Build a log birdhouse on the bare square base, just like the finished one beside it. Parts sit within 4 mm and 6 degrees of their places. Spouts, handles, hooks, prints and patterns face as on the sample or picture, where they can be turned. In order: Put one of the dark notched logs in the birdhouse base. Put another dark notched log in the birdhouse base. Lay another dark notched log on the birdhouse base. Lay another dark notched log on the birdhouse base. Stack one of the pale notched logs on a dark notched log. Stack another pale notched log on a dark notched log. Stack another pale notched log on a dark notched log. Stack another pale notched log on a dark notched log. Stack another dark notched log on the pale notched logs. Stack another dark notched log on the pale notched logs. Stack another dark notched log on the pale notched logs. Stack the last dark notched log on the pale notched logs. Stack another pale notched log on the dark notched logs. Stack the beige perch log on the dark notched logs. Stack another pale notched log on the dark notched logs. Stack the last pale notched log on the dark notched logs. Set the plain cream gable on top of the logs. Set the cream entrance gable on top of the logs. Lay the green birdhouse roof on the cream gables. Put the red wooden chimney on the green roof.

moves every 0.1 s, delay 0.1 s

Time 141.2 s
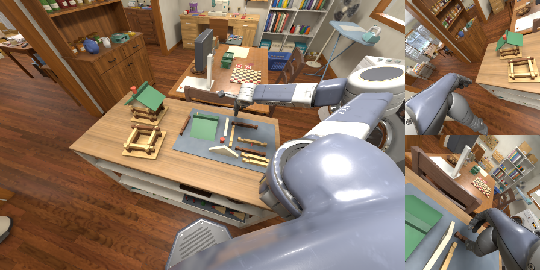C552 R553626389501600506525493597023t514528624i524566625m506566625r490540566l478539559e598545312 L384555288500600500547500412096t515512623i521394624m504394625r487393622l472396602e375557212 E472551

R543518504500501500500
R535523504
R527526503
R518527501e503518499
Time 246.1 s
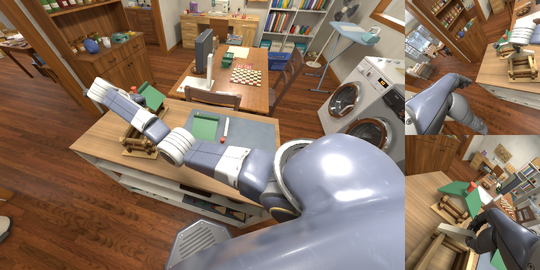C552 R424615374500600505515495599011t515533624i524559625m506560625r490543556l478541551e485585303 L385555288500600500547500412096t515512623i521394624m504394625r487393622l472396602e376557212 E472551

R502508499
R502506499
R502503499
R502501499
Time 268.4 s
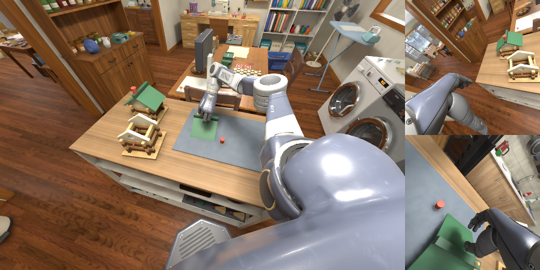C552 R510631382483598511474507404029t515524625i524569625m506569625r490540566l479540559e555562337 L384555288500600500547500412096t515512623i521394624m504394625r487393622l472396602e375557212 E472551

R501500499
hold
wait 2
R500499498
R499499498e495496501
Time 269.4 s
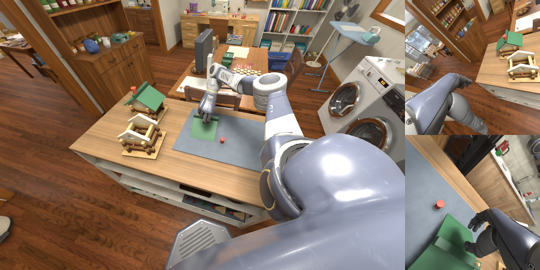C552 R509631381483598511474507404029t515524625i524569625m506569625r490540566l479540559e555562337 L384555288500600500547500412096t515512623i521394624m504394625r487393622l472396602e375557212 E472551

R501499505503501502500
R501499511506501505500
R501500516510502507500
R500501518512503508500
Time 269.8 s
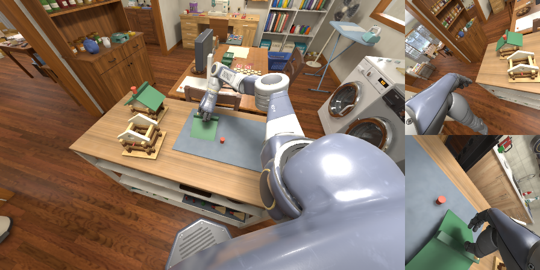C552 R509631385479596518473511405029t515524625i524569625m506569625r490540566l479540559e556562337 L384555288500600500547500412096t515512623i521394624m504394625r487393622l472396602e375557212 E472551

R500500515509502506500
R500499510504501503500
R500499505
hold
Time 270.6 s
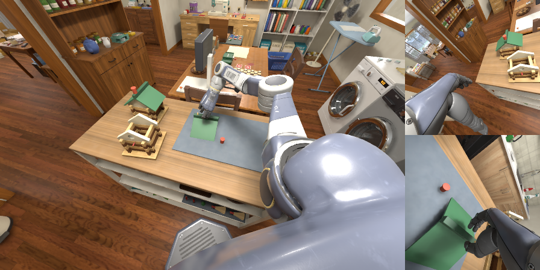C552 R509631392473592528469519407029t515524625i524569625m506569625r490540566l479540559e559563337 L384555288500600500547500412096t515512623i521394624m504394625r487393622l472396602e375557212 E472551

R501509500500499500500
R501511500
R501510499
R500508499
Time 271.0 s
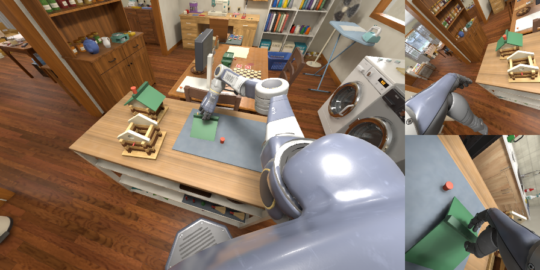C552 R509636393472592528470519407029t515524625i524569625m506569625r490540566l479540559e557565337 L384555288500600500547500412096t515512623i521394624m504394625r487393622l472396602e375557212 E472551

R500505499
R500503499
hold
hold
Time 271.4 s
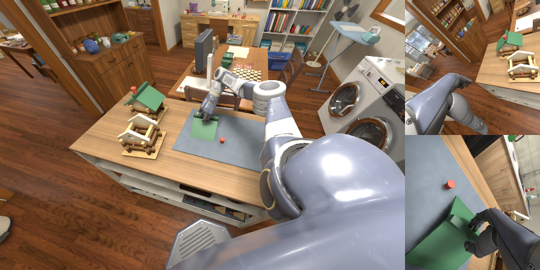C552 R509638393472592528470519407029t515524625i524569625m506569625r490540566l479540559e556567337 L384555288500600500547500412096t515512623i521394624m504394625r487393622l472396602e375557212 E472551

R501499498
hold
hold
Rt500505500i500495500m500496500
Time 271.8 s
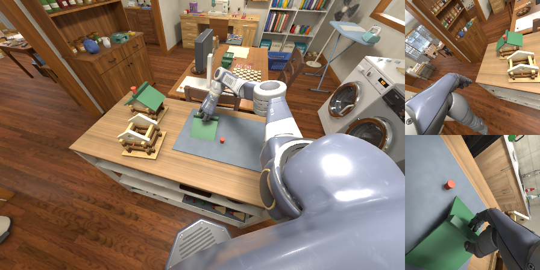C552 R509638393472592528470519407029t515524625i524569625m506569625r490540566l479540559e556567337 L384555288500600500547500412096t515512623i521394624m504394625r487393622l472396602e375557212 E472551

Rt500506500m500495500
Rt500506500i500494500m500495500
Rt500505500i500494500m500495500
Rt500505500i499500500m500495500
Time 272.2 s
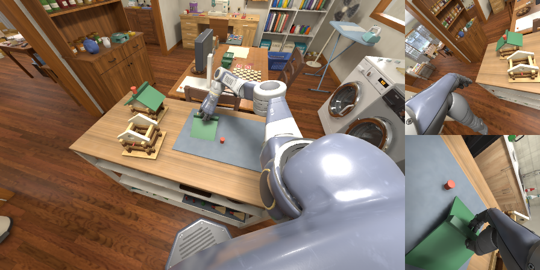C552 R509638393472592528470519407018t515530625i524563626m506564626r490540566l479540559e556567337 L384555288500600500547500412096t515512623i521394624m504394625r487393622l472396602e375557212 E472551

Rt500500499m500494500
Rt501510497i499494498m500496498r500500499
Rt502519494i499489497m499493496r500500497l500500498
Rt503526490i498487496m499490494
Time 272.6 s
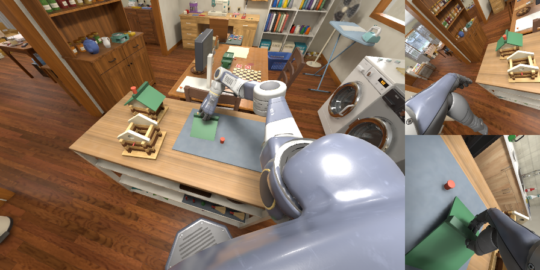C552 R509638393472592528470519407015t515531624i523561625m507561626r490540566l479540559e556567337 L384555288500600500547500412096t515512623i521394624m504394625r487393622l472396602e375557212 E472551

Ri498488496r500500497l501500497
Rm500489495r500500497
Ri498487496r500500497l501501498
Rr500500497l500500498e499508499
Re500514498
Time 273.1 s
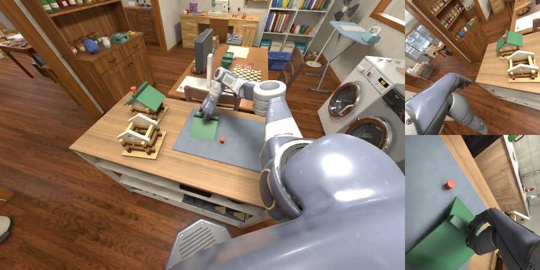C552 R509638393472592528470519407013t515533624i523561625m507561625r490540562l479540556e556567337 L384555288500600500547500412096t515512623i521394624m504394625r487393622l472396602e375557212 E472551

Rt502524491r500501497l500500498e499515498
Re498513498
Re497513498
Rr500501498l500501498e496513498
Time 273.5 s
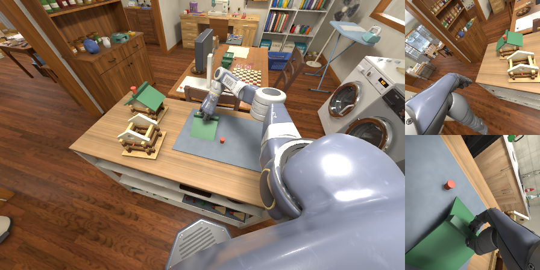C552 R509638393472592528470519407013t515532624i523561626m507561625r490541558l479540553e557573336 L384555288500600500547500412096t515512623i521394624m504394625r487393622l472396602e375557212 E472551

Re495512498
R500498499e494511498
R500494499m499490496r499501499l500501499e496505499
R501487499
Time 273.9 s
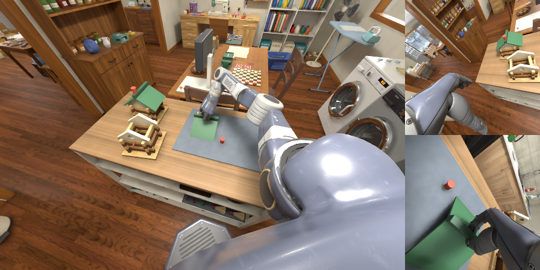C552 R509638393472592528470519407013t515532624i523561626m507561625r490542556l478541551e556578335 L384555288500600500547500412096t515512623i521394624m504394625r487393622l472396602e375557212 E472551

R501473499501501500500
R500461498501502500500
R497454497500505500500
R494451495500510500500
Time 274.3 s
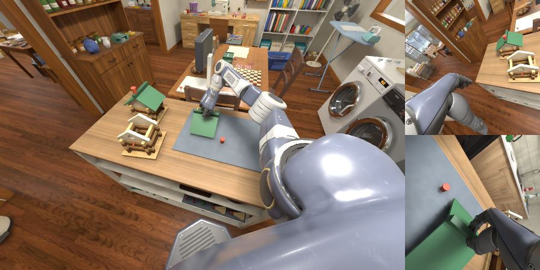C552 R509628393473592529468520407013t515533624i523561626m507561626r490542556l478542551e558575335 L384555288500600500547500412096t515512623i521394624m504394625r487393622l472396602e375557212 E472551

R489452494500513500500e510483500
R487456493500516500500m499488494r500501500
R483459492500517501500
R479462490500517501500
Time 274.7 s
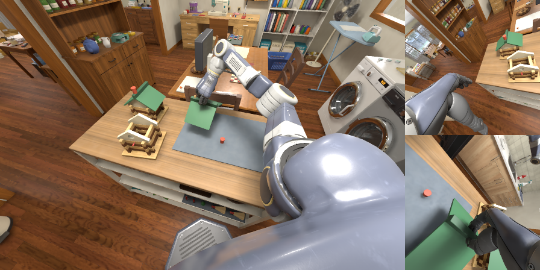C552 R505607391479592533451520415013t515533624i523561626m507561626r490543556l478542550e563569335 L384555288500600500547500412096t515512623i521394624m504394625r487393622l472396602e375557212 E472551

R475466489500516500500
R471469488500516500500e493488503
R466474486500517500500e491488503
R463478484500517500500e489488503
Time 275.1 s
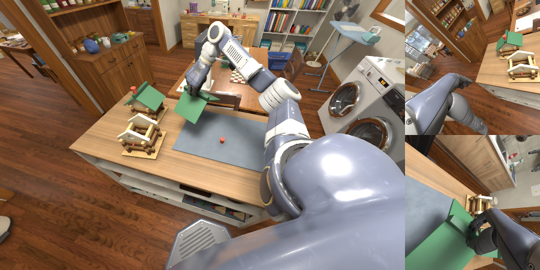C552 R494592387488592538432520430013t515533624i523561626m507561625r490543556l478542550e563564336 L384555288500600500547500412096t515512623i521394624m504394625r487393622l472396602e375557212 E472551

R462483484500517501500e485490504
R460487483500518501500e483491504
R458491482500518501500e479491504
R457494482500518500500e475492503
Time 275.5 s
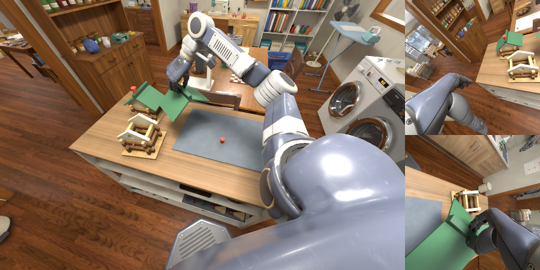C552 R477585381498592539415520450013t515533624i523561626m507561625r490543556l478542550e557559337 L384555288500600500547500412096t515512623i521394624m504394625r487393622l472396602e375557212 E472551

R457497483500518500500e473491502
R457498483500517501500e471491501
R458499482500517501500e467490500
R458501482500518500500e465490497
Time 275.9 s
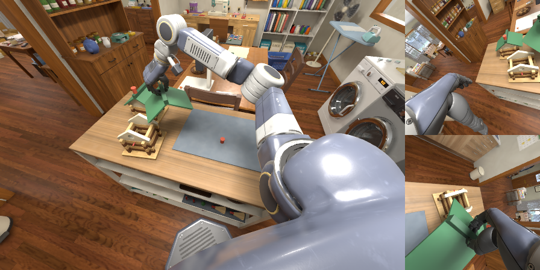C552 R458584374509592538405519474013t515533624i523561626m507561625r490543556l478542550e546555338 L384555288500600500547500412096t515512623i521394624m504394625r487393622l472396602e376557212 E472551

R458503483500518500500e461491495
R458505484500518501500e459493493
R459509484501517501500t503523492i499486495e459494490
R461514484501516500500
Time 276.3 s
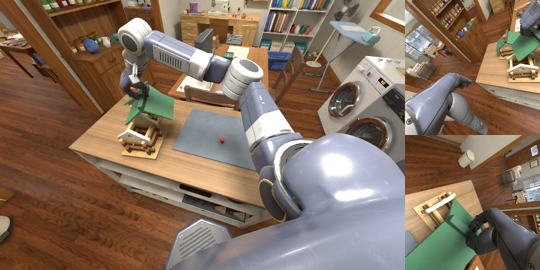C552 R439585367518592534402519501013t515533624i523561626m507561625r490543556l478542550e529551336 L385555288500600500547500412096t515512623i521394624m504394625r487393622l472396602e376557212 E472551

R466518486500513500500
R472523488500509501500
R483527492500505501500
R493527496
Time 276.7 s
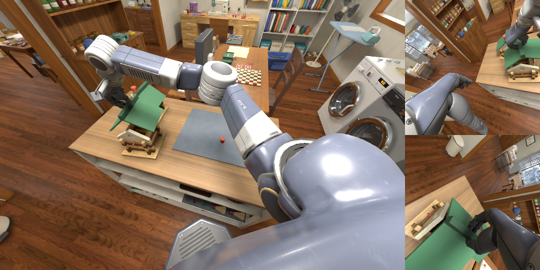C552 R425591361525592530404520519013t515533624i525560626m507561625r490543556l478542550e513552331 L385554288500600500547500412096t515512623i521394624m504394625r487393622l472396602e376556212 E472551

R499520498
R502512499
R502505499t504523491
hold
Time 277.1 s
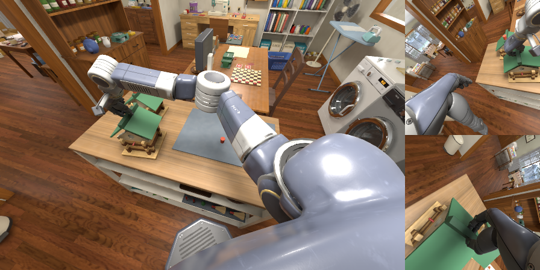C552 R421603360525592530404519522013t515533624i525560626m507561625r490543556l478542550e511557331 L385554288500600500547500412096t515512623i521394624m504394625r487393622l472396602e376556212 E472551

hold
hold
hold
hold
R503499500
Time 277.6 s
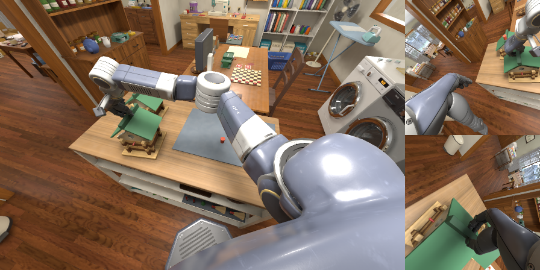C552 R421603360525592530404519522013t515533624i525560626m507561625r490543556l478542550e511557331 L385554288500600500547500412096t515512623i521394624m504394625r487393622l472396602e376556212 E472551

R503499500
hold
hold
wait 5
R503502501501500504500t505523492m498489495e507501504
